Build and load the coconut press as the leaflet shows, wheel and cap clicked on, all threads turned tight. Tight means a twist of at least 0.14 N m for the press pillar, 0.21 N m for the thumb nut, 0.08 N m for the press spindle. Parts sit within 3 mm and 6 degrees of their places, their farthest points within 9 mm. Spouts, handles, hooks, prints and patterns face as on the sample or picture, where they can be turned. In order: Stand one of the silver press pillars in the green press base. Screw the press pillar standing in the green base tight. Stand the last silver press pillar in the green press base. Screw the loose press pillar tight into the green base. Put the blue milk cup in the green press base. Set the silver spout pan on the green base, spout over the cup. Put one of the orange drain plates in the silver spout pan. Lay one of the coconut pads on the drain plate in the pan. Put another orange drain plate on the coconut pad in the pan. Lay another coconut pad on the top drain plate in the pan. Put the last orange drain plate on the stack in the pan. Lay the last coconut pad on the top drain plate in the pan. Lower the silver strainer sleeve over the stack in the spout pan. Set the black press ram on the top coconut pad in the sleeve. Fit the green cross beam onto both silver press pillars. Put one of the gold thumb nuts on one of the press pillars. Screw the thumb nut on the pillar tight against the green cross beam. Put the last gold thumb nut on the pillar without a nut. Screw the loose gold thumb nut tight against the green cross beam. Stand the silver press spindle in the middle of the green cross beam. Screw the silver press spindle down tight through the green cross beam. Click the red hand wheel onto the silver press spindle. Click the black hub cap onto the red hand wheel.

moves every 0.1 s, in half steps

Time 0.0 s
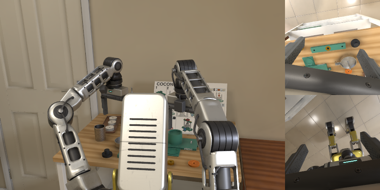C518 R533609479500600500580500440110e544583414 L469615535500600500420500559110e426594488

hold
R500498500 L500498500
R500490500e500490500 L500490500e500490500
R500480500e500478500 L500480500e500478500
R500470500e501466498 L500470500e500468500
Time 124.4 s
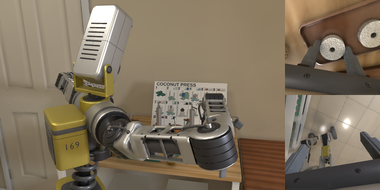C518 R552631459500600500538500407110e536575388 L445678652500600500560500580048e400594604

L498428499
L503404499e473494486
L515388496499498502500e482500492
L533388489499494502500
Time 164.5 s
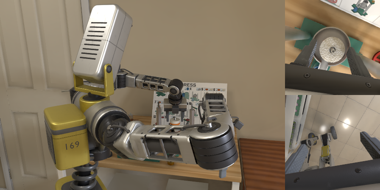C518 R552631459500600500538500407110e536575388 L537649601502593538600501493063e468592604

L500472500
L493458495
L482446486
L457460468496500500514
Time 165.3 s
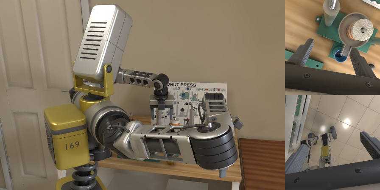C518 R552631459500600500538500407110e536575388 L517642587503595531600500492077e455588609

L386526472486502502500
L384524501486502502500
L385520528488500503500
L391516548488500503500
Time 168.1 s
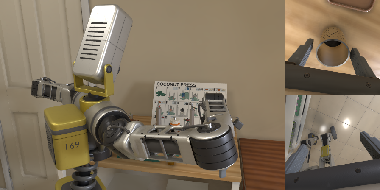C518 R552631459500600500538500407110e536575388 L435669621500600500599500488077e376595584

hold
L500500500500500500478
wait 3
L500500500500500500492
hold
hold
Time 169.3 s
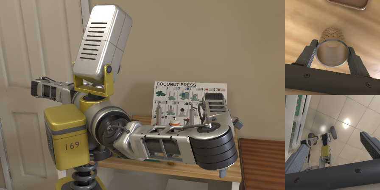C518 R552631459500600500538500407110e536575388 L438663620500600500599500488060e376595584

L579462450e532504536
L593468438498498499500e548506550
L598472436e564500559
L599472434e576498562
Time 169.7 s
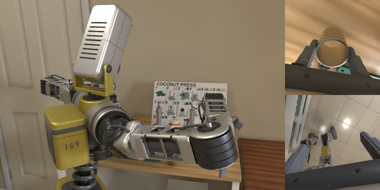C518 R552631459500600500538500407110e536575388 L457656607500600500599500489060e386595595

L599472434500498500500
L599472434
L599472434
L598472436
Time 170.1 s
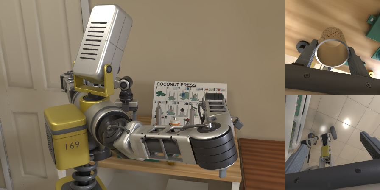C518 R552631459500600500538500407110e536575388 L479650593499600500599501490060e408593608

L600470441500498500500
L603466449e625474518
L608460469e620470505
L610454489501498498500
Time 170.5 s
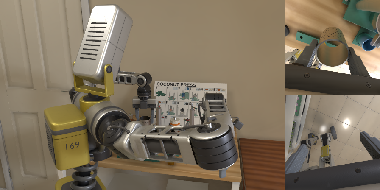C518 R552632459500600500538500407110e536575388 L501642583499600500600501491060e436588612

L605450514
L599446537
L592446554
L587448560501498498500
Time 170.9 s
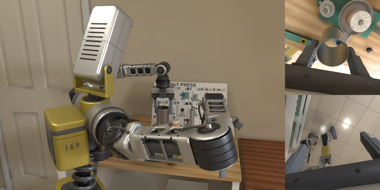C518 R552631459500600500538500407110e536575388 L524631590499600500600501492060e455584609

L577460558
L563476550e552482477
L536502531
L511522514
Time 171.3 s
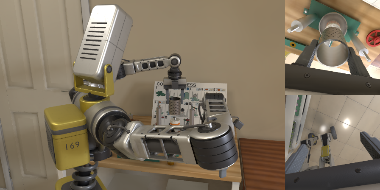C518 R552631459500600500538500407110e536575388 L537626600500600500600500493060e466581604

L498522504500500500500
L499508502
hold
hold
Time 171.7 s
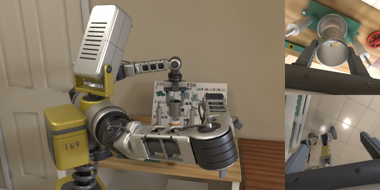C518 R552631459500600500538500407110e536575388 L537629600500600500600500493060e466583605

L497506501
L497512501502500501500
L497514501
L500516500
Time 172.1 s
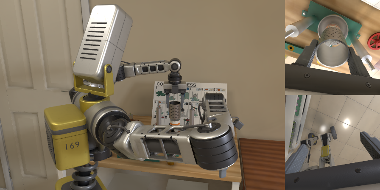C518 R552631459500600500538500407110e536575388 L537631600499600501600501493060e465583605

L500526500
L500538500
L499548502
L500552500
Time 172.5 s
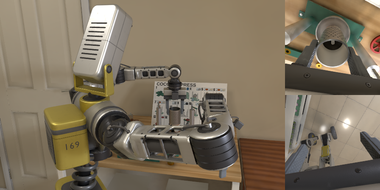C518 R552631459500600500538500407110e536575388 L537641600499600501600501493060e465587606

L500554500
L500550500
L500536500
L500522500
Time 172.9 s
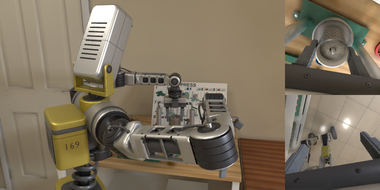C518 R552631459500600500538500407110e536575388 L537650600500600501600501493060e465592606

L500512500
hold
hold
L500502500500500500512
hold
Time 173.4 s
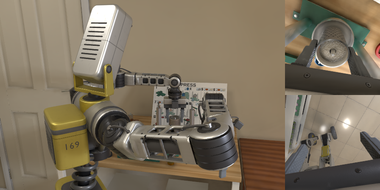C518 R552631459500600500538500407110e536575388 L537651600500600501600500493072e465592606

hold
hold
L500490500e503488499
L500474500
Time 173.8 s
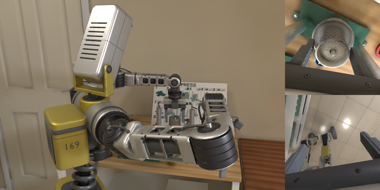C518 R552631459500600500538500407110e536575388 L537650600499600501600501493072e465592606

L497456497501498498500
L492438494503494499500
L468450484508482501471
L431486468515462500500
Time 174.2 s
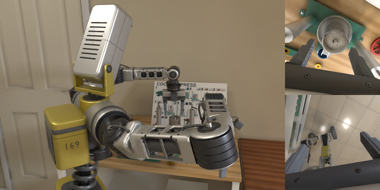C518 R552631459500600500538500407110e536575388 L534640598500600504600500499070e462587607

L406514456521448503500e444492519
L398522453522442505500
L398524449523440508500
L396524448521442511500
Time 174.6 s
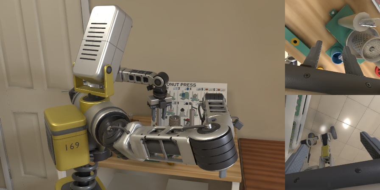C518 R552631459500600500538500407110e536575388 L513643588492598519592499540043e452586610

L394522449519442513500
L392522448518442514500e497504501
L392524448516442518500e505502498
L395526451515442520500e502496501
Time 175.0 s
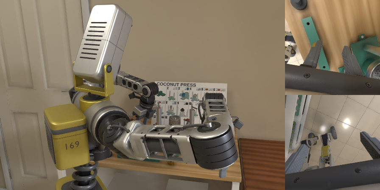C518 R552631459500600500538500407110e536575388 L490648577473593525566499575043e451587610

L393530464513440521500e488502503
L393534479510440522500e468516508
L392538496507442525500
L395544511505442524500
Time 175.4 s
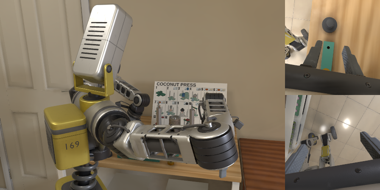C518 R552631459500600500538500407110e536575388 L466655572449585515528500596043e444590612

L405548517504446521500
L423550516501456518500
L449546511499472513500
L478540506499488506500
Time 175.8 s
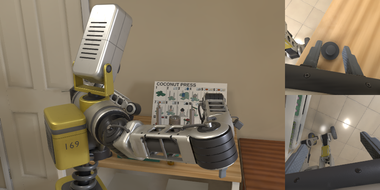C518 R552631459500600500538500407110e536575388 L449666575436577497495500600043e428596612

L497528503
hold
hold
L500500500
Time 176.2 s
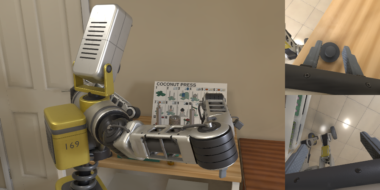C518 R552631459500600500538500407110e536575388 L449669575435576496494500600043e429597612

hold
L501508498
L503522499501500498500
L502532501
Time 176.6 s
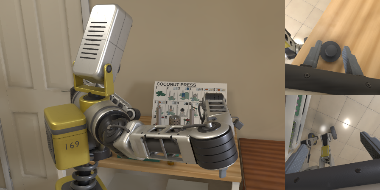C518 R552631459500600500538500407110e536575388 L449672575436577496494500600043e430598612

L500534500
L500526500
hold
hold
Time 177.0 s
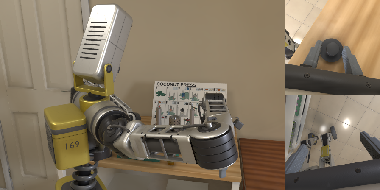C518 R552631459500600500538500407110e536575388 L449677575436577496494500600043e432599612

L500500500500500500477
hold
hold
hold
hold
L500500500500500500493
L500500500500500500504
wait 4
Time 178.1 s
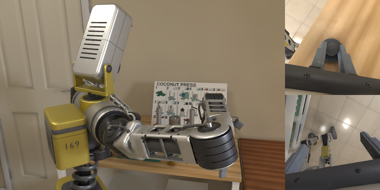C518 R552631459500600500538500407110e536575388 L449677575436577497494500600024e432600612

L500482500
L504464500500502500500
L531452498500514500500
L560446498500528500500
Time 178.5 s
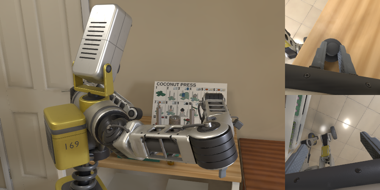C518 R552631459500600500538500407110e536575388 L453669575436577501502500600024e433598612

L588446499502542501500
L606450498502550501500e623474484
L613452497500554500500e630446468
L613452502500554500500e618434456
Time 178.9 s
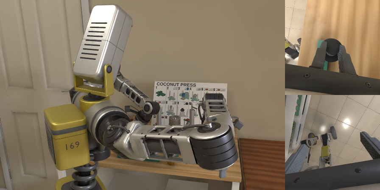C518 R552631459500600500538500407110e536575388 L477658575441577525539500592024e457591609

L614452509500554500500e596430450
L612452519500556500500e574440452
L612450529500556500500e552440455
L611452540500556500500e537446461
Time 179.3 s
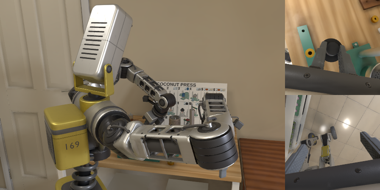C518 R552631459500600500538500407110e536575388 L501647580456577547573500569024e475577598

L609452550501556498500e518458473
L604452557501556498500e506474485
L602452562500554500500e500478491
L602456562500554500500e499480493
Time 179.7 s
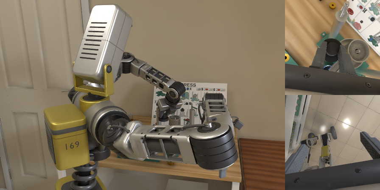C518 R552631459500600500538500407110e536575388 L524636593478577560594500534024e478570594

L591466557501548498500
L574482546501540498500
L543508527498524499500e499518508
L513528510
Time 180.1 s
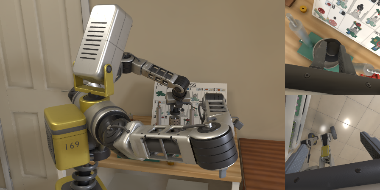C518 R552632459500600500538500407110e536575388 L537634601493577563599500510024e478570594

L501524503
L498508499501500498500
hold
hold
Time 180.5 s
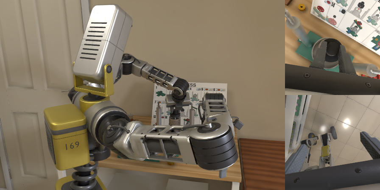C518 R552631459500600500538500407110e536575388 L537636601494577564599499510024e478571594

L498506504
L500510504501500503500
L500512504
L499514502
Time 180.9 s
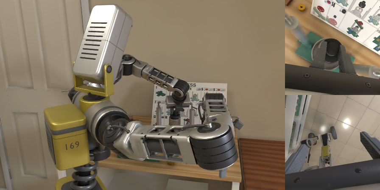C518 R552631459500600500538500407110e536575388 L537638601493577564599500510024e478572594

L498516499
L500516500
L500514500
L500514500
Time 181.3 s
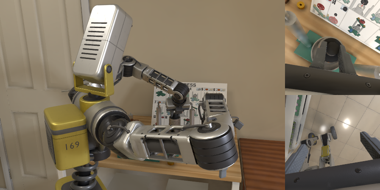C518 R552631459500600500538500407110e536575388 L537642601493577564599500510024e479574594

hold
L500504500
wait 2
L500504500500500500514
hold
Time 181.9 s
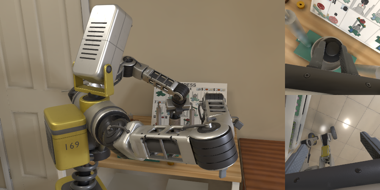C518 R552631459500600500538500407110e536575388 L537642601493576564599500510038e479574594

hold
hold
L500490500
L500472500
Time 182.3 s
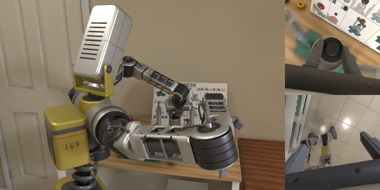C518 R552631459500600500538500407110e536575388 L537642601493576564599500510038e479574594

L488462493496492500515
L468464479487480499500
L447486466480464496500e476488514
L430516452473450492500e471502522
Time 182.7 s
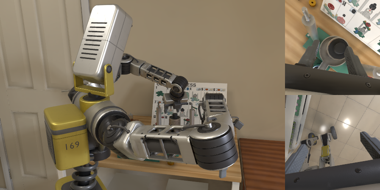C518 R552631459500600500538500407110e536575388 L530636597486582556597500525053e475571596

L418534442470444489500e460516532
L417540441469442486500e448524538
L419540440470442483500e437524540
L420540439474442480500
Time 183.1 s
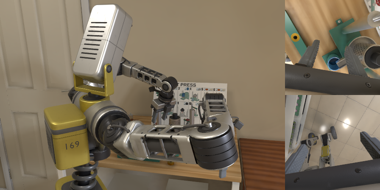C518 R552632459500600500538500407110e536575388 L513643584478593528578500563053e464575604

L422538439476442476500
L425538443477442472500
L429548447482442472500
L433560449485446474500
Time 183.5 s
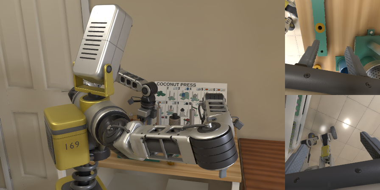C518 R552631459500600500538500407110e536575388 L496652571490599505544499590053e445582611

L450574460489460480500e442536512
L474590480494478489500e486536502
L494586493e512528503
L500564500
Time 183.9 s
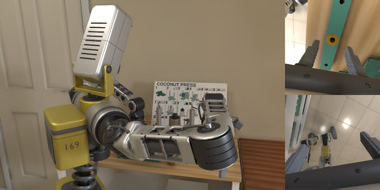C518 R552631459500600500538500407110e536575388 L490670566500600500525501597053e440590612

L500536500
hold
hold
hold
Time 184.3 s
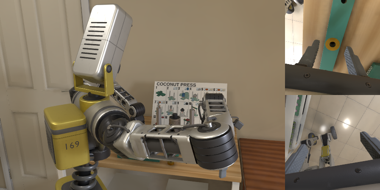C518 R552631459500600500538500407110e536575388 L490675566500600500525500597053e442592612

hold
L499514502
L499528502
L500532500
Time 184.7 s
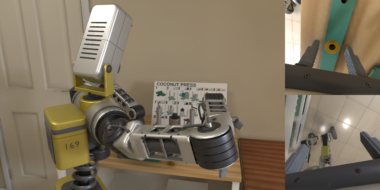C518 R552631459500600500538500407110e536575388 L490679566500600500525500597053e442593612

L500526500
L500516500
hold
hold
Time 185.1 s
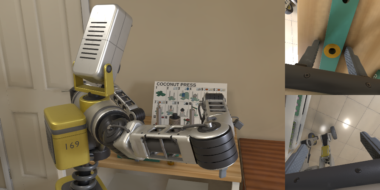C518 R552631459500600500538500407110e536575388 L489682566500600500526500597053e444595612

L500498500501498498473
hold
L500500500500500500500
hold
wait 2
